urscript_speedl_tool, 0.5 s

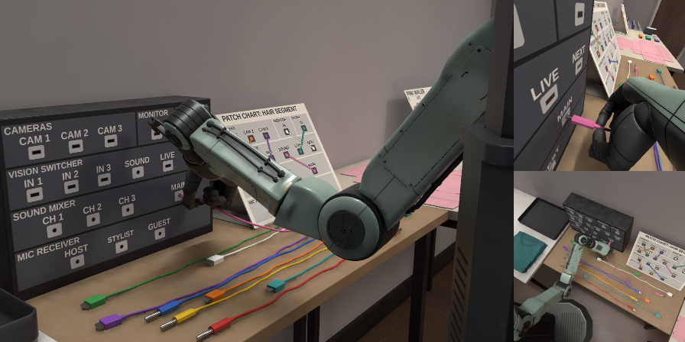R -123 328 1098, -32 90 29, 67 0 74, 0, tips 22 44 129, 25 65 132, 8 53 89, -13 49 80. Base. Camera 1205, 0 22 98, 100 0 0

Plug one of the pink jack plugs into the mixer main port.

speedl(in_tool([0.029, -0.003, 0.011, 0.00, 0.00, 0.00]), a=5)
rq_move(255)
set_thumb([0.006, 0.036, -0.022])
set_index([0.008, -0.034, -0.023])
set_middle([0.000, 0.001, -0.013])
set_ring([0.000, 0.000, -0.012])
set_base([0.000, 0.000, 0.000])
